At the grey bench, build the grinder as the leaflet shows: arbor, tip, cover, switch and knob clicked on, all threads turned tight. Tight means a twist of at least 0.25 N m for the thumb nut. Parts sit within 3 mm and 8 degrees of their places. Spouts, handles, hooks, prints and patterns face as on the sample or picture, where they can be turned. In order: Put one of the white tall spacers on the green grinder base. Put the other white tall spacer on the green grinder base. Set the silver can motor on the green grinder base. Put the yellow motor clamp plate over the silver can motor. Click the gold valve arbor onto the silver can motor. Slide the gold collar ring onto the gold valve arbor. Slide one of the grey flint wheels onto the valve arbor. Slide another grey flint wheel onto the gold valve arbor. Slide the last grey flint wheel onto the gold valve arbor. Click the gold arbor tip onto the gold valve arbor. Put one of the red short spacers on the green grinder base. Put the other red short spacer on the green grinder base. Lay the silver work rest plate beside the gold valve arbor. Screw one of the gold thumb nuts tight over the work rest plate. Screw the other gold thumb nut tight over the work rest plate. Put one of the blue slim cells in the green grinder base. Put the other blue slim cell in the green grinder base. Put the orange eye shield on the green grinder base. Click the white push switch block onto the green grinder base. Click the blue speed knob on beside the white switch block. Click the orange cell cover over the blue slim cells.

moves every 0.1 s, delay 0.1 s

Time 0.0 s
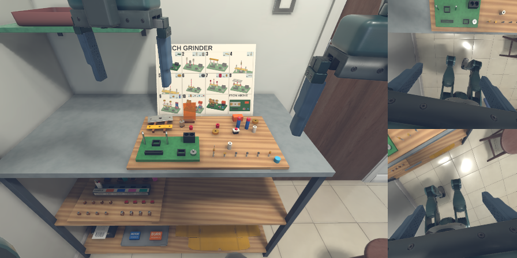C538 R549538291500600501598501479110e612498252 L475532320501600500598499480110e408491287 E512538

hold
B501500503
B502502512
B504503524
B507505536
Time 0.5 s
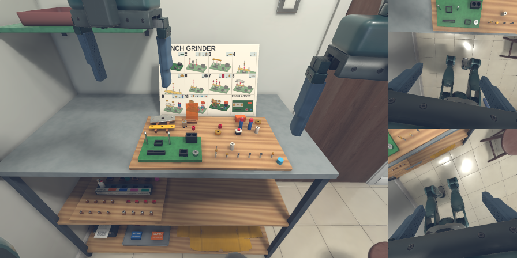C538 R549538292499600501598501479110e612498250 L475532320501600500598499480110e408491288 E512538

B509506547
B511508556
B512509564
B513510570
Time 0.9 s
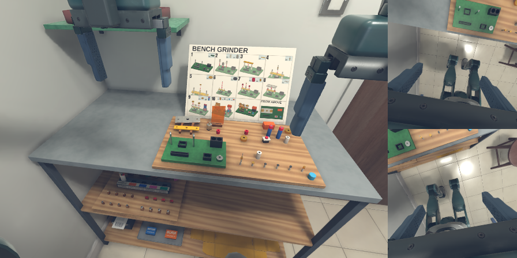C538 R549538291499600501598501479110e613498248 L475532320501600500598499480110e410491288 E512538

B514510575
B514511577
B514511578
B514511577
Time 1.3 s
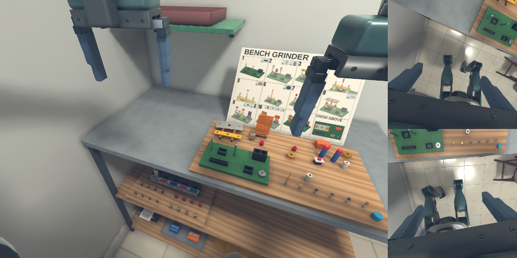C538 R549538291499600501598501479110e613498247 L475532320501600500598499480110e410491289 E512538

B513510572
B512509567
B511508560
B510507551
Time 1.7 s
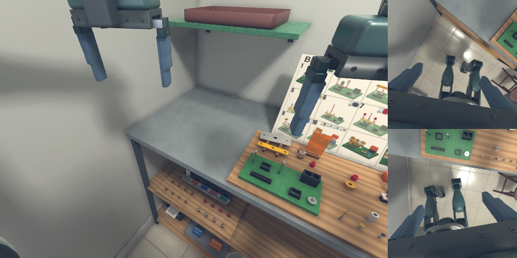C538 R549538291500600501598501479110e613498248 L475532320501600500598499480110e410491288 E512538

B508506542
B506504531
B503502518
B501501507
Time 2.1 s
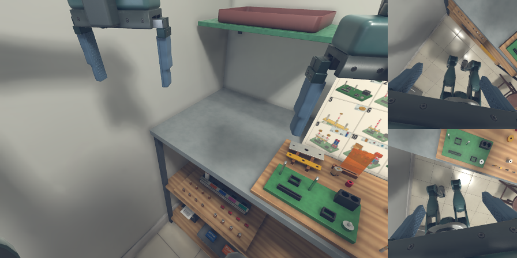C538 R549538291500600501598500479110e612498251 L475532320501600500598499480110e408491287 E512538

hold
hold
hold
hold
E491501
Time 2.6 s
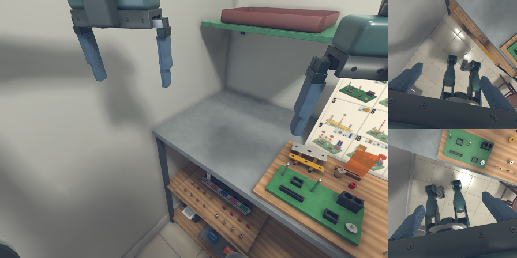C538 R549538291500600501598501479110e612498252 L475532320501600500598499480110e408491287 E512538

E467505
E434510
E401515
E378519
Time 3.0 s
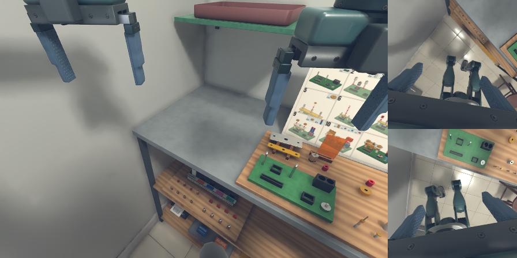C540 R537537299499600501600501496110e606497270 L459531314501600500600499496110e399490271 E502539

E368520
E373519
E393516
E426511
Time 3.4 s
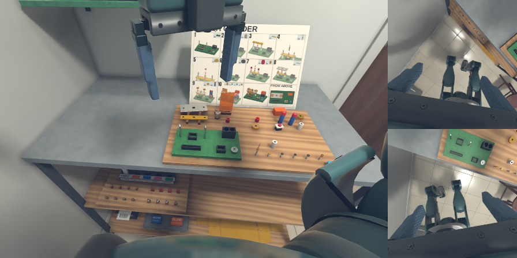C544 R494535308499600500587501549110e567495319 L419529281501600500587499549110e390488212 E471544

hold
hold
hold
hold
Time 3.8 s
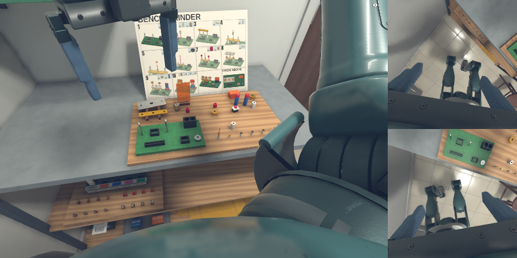C546 R478535306499600500576501565110e548495331 L410528265501600500576499565110e395488192 E460546

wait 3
R502498502500502500500
R506497505500506500460
R512499510500511500460
R518503515500514500460
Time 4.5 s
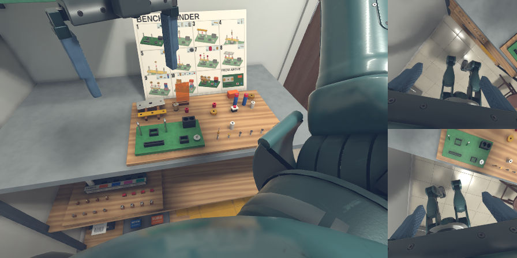C546 R479534307499600500579501562109e549495331 L410528264501600501576499565110e395488191 E460546

R522506519500517500460
R523509520500519500460
R522510519500519500460e526512499
R522511519500519499460e526512498
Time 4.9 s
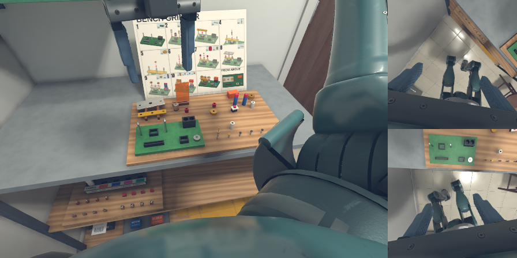C546 R488536314499600500591501540073e559500332 L410528264501600501576499565110e395488191 E460546

R522512519500519500462e524515499
R522513519500519500500e523516499
R521514518500519500500
R521515518500519500500
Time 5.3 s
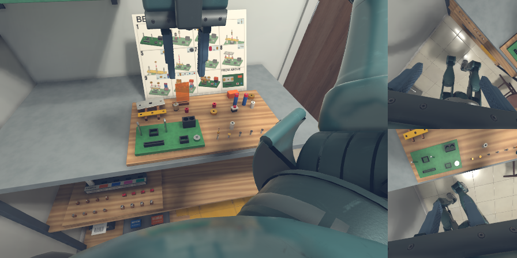C546 R497542323499600500599501513037e570506331 L410528264501600501576499565110e395488191 E460546

R521516518501519499500
R520516518501519499500
R519517517500519500500
R519517516500518500500
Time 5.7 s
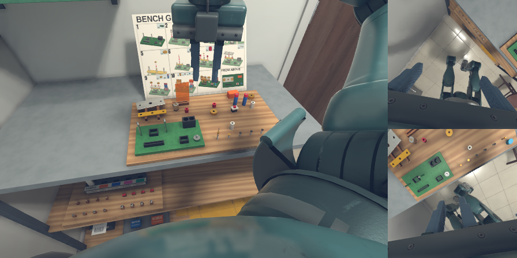C546 R507549331499600500599501484026e579515330 L410529264501600501576499565110e395488191 E460546

R519518516500518500500
R519519516500519500500
R518521516500519500500
R517522515500519500500
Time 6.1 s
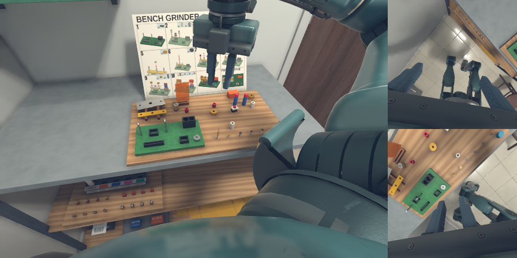C546 R515557338499600500590501457026e587524328 L410529264501600501576499565110e395488191 E460546

R516522514501519500500
R515523514501519500500
R514524513500519500500
R514525512500519500500
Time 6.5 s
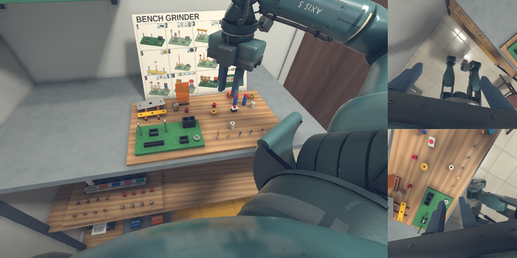C546 R522566344499600501574501433026e593532325 L410528264501600501576499565110e395488191 E460546

R512526511500519500500
R511528509500519500500
R509529508500518500500
R508529507500518500500
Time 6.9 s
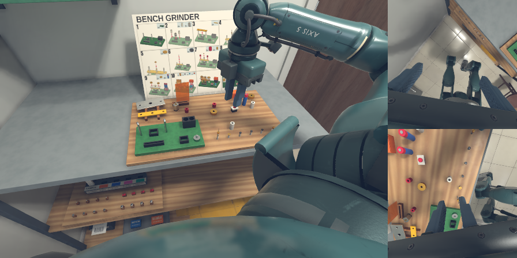C546 R528578349499600500552501414026e597538321 L410528264501600501576499565110e395488191 E460546

R506529505500519500500
R503527503501517500500
R502522502501513500500
R501515501500510500500
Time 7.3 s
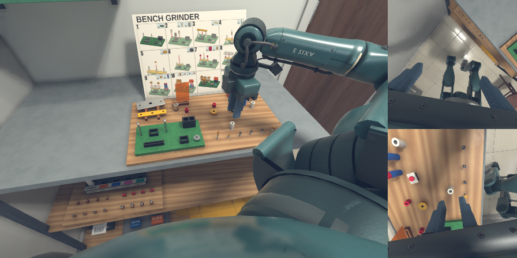C546 R531591351500600501527501404026e599541319 L410528264501600501576499565110e395488191 E460546

R500509500
R500505500
hold
hold
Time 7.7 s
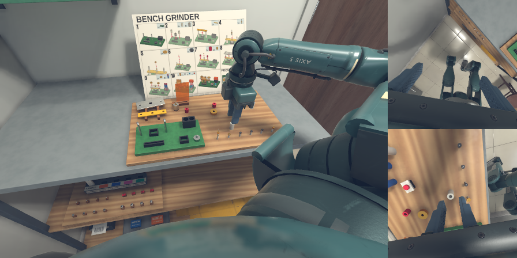C546 R531596352500600501518501402026e599542319 L410528264501600501576499565110e395488191 E460546

hold
R500504501
R501508502500501500500
R502510502
R502510502
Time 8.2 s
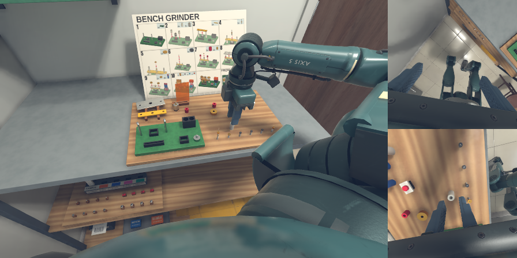C546 R531598352500600501518501402026e599542319 L410529264501600501576499565110e395488191 E460546

R501512501
R500513500
R500509500
R500505500
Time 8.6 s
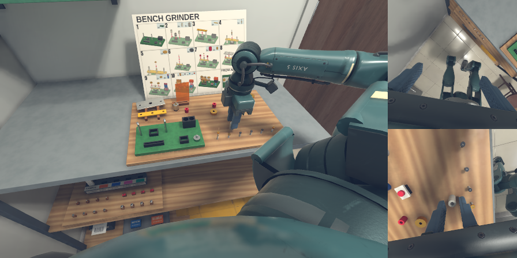C546 R532603353500600501517501402026e599542319 L410528264501600501576499565110e395488191 E460546

hold
hold
R500499500500500500483
hold
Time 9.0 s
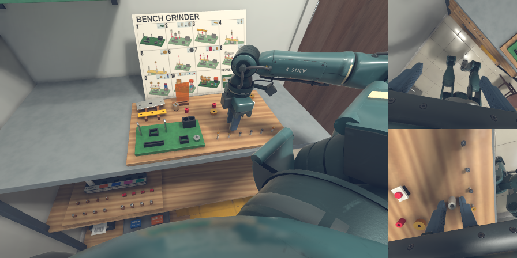C546 R532604353500600501517501402026e599542319 L410528264501600501576499565110e395488191 E460546

R500500500
hold
hold
hold
R500497500
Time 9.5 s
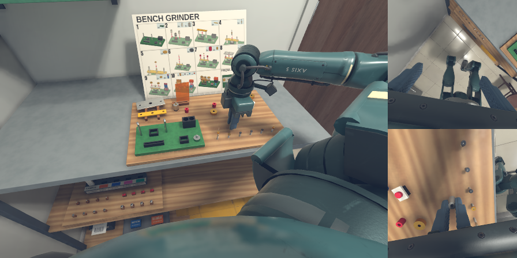C546 R532604353500600501517501402013e599542319 L410529264501600501576499565110e395488191 E460546

R500493500
R496486500
R490480498
R477476496
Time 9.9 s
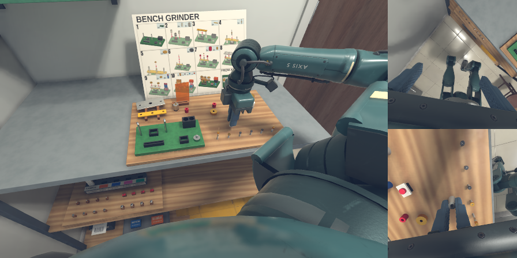C546 R531599352500600501517501402013e599541319 L410528264501600501576499565110e395488191 E460546

R464474494
R455476493
R452481492
R449485492
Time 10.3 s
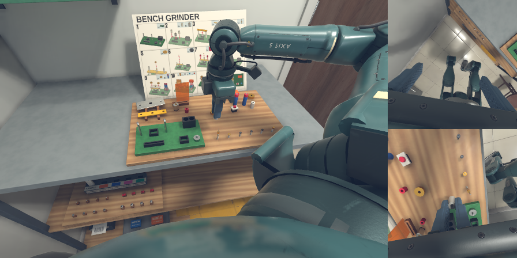C546 R514589350500600501517501402013e589534328 L410529264501600500576499565110e395488191 E460546

R448487492
R448490492
R447492492e449478515
R447493492e447480511
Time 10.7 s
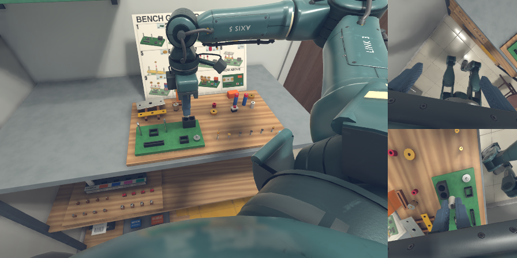C546 R491584346500600501517501402013e569524338 L410528264501600500576499565110e395488191 E460546

R447494492500500500500
R448498492
R452501492
R462504494
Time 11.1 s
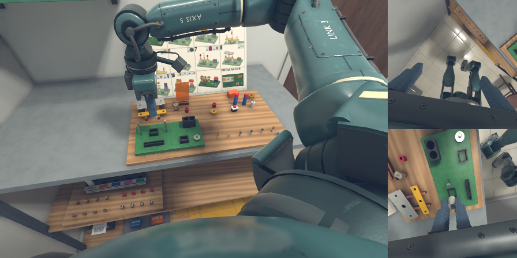C546 R468582342500600501518501402013e546517342 L410528264501600500576499565110e395488191 E460546

R476507496500500501500
R489506499
R497504500
R500503500
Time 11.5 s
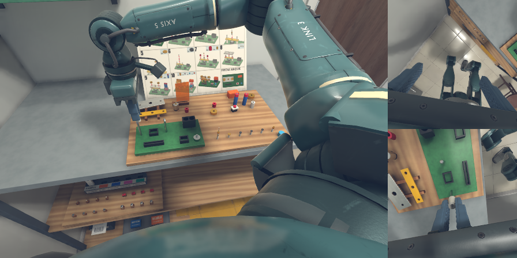C546 R459584341500600500517501402013e534518342 L410528264501600500576499565110e395488191 E460546

hold
hold
R500501500
hold
hold
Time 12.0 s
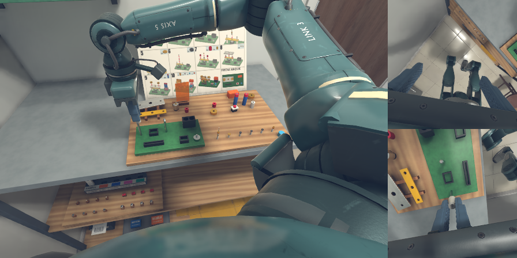C546 R459585341499600501517501402013e534518342 L410528264501600501576499565110e395488191 E460546

R498501501
R496501502
hold
hold
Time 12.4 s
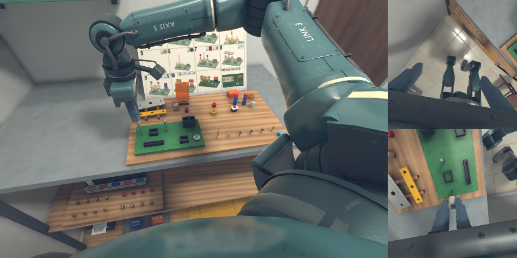C546 R458585341500600501517501402013e533519342 L410528264501600501576499565110e395488191 E460546

hold
R500505500
R500509500
R500509500
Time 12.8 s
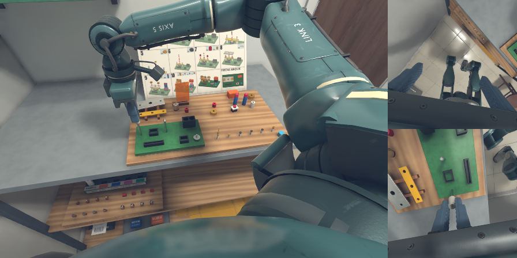C546 R458587341500600501517501402013e533519342 L410528264501600501576499565110e395488191 E460546

R499505500
hold
hold
hold
R500507500
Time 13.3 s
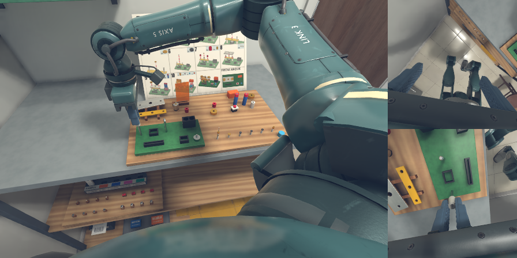C546 R458588341500600501517501402013e532520343 L410528264501600501576499565110e395488191 E460546

R500514499
R500518500
R500517500
R501517500
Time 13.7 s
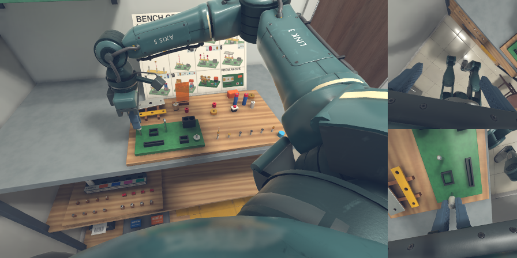C546 R458593341500600501518501402013e532522343 L410528264501600500576499565110e395488191 E460546

R500515500
R500510500
R500505500500500500510
Re499496499
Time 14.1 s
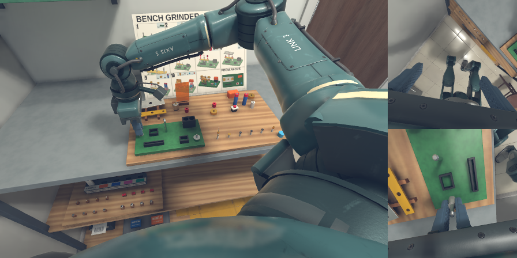C546 R458600341500600501517501402013e531525344 L410528264501600501576499565110e395488191 E460546

hold
hold
hold
hold
R500496500
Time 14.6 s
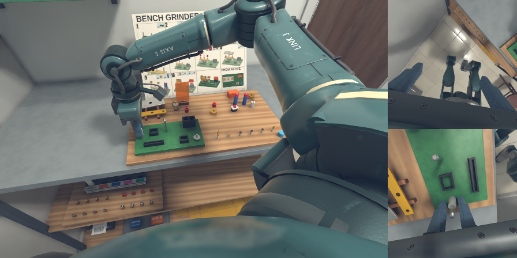C546 R458600341500600501518501402023e531524343 L410528264501600501576499565110e395488191 E460546

R500491500
R500485500
R500480500
R500476500
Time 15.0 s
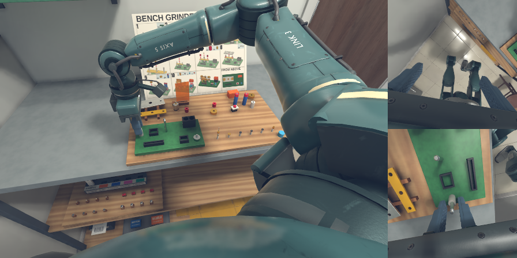C546 R458596341500600501518501402023e531523343 L410528264501600501576499565110e395488191 E460546

R502475501
R509479504
R520485508500500500504
R533489513
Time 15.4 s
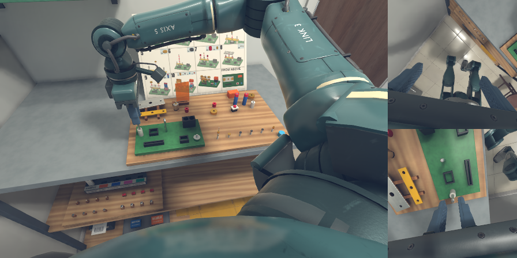C546 R460586342500600501517501402023e534519343 L410528264501600501576499565110e395488191 E460546

R542491517
R546492519
R547493519e546503494
R548495519e545504491
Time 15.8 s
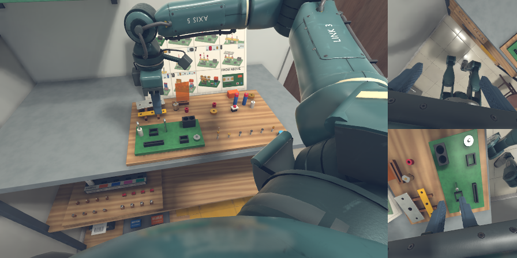C546 R476582349499600501517501402027e552520342 L410528264501600501576499565110e395488191 E460546

R549496519
R548498519
R547498519
R548500519
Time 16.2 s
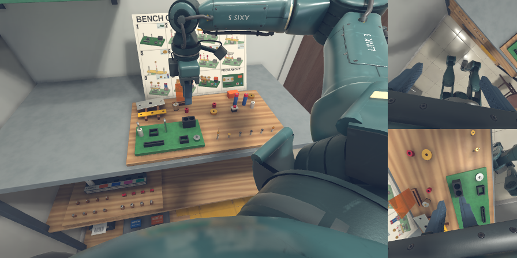C546 R498580357499600501517501402027e571524337 L410528264501600501576499565110e395488191 E460546

R548501520
R548502520
R548503519
R547506519
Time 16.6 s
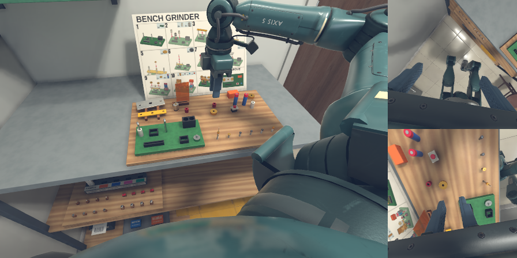C546 R519580366499600500517500402027e586531330 L410528264501600501576499565110e395488191 E460546

R547508520
R546512519
R544516518
R540523517
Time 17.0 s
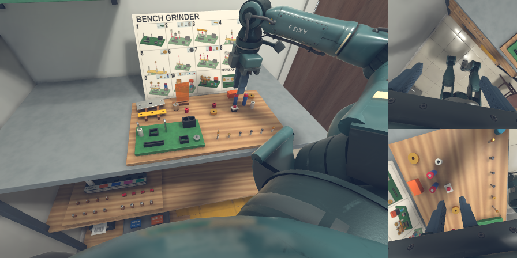C546 R540584374500600500517500402027e595537323 L410528264501600501576499565110e395488191 E460546

R533528514
R521526508
R509521504
R503514501
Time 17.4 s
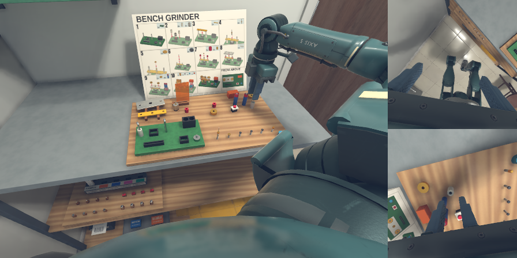C546 R554595379500600500517500402027e599541319 L410528264501600501576499565110e395488191 E460546

R502515500
R502516500
hold
hold
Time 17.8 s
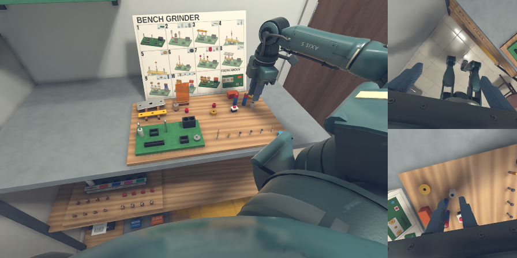C546 R554595381499600503517503402027e600541319 L410529264501600501576499565110e395488192 E460546

hold
R502520499496503499500
R503524499495505499500
R505528498494506498500
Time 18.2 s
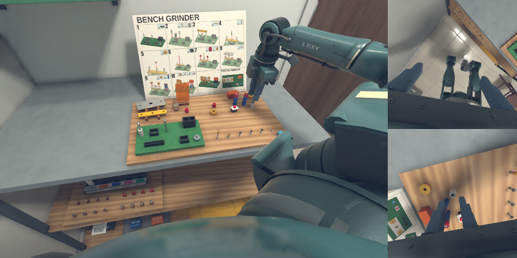C546 R554595381498600504516504401027e600541319 L410529264501600501576499565110e395488192 E460546

R506533497493506497500
R505539497493504497500
R504544497
R500505504499500500500 L501501507
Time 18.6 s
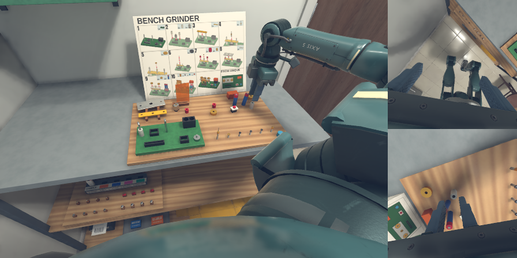C546 R555596383497600505508505400027e600541320 L410529265501600501576498565110e395488193 E460546

hold
hold
hold
hold
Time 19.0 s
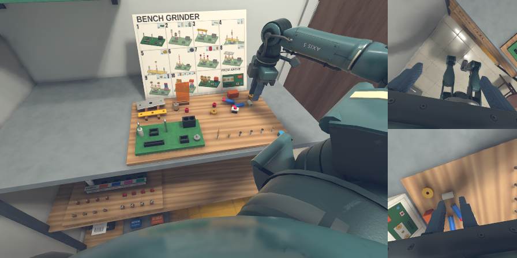C546 R555596382497600505509505400027e600541318 L410528264501600501576499565110e395488192 E460546

hold
R500499499501497500500
R500500500502495500497
R501501501503491500500
